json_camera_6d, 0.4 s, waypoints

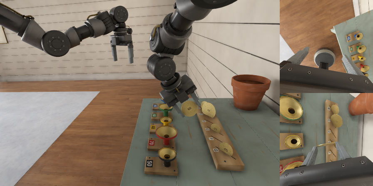R 182 57 627, 57 66 49, 80 -58 -14, 59. L -86 -170 869, 6 92 38, 74 21 -64, 110. Camera 1231, -6 -92 -38
{"right": {"position": [0.182, 0.057, 0.627], "rotation": [-0.197, -0.470, 0.860, 0.801, -0.583, -0.136], "gripper": 0.059}, "left": {"position": [-0.086, -0.170, 0.869], "rotation": [0.675, -0.316, 0.667, 0.735, 0.215, -0.643], "gripper": 0.110}}

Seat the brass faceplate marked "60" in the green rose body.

{"right": {"position": [0.148, 0.042, 0.661], "rotation": [-0.556, -0.062, 0.829, 0.556, -0.770, 0.314], "gripper": 0.054}, "left": {"position": [-0.087, -0.170, 0.869], "rotation": [0.674, -0.316, 0.668, 0.736, 0.214, -0.642], "gripper": 0.110}}
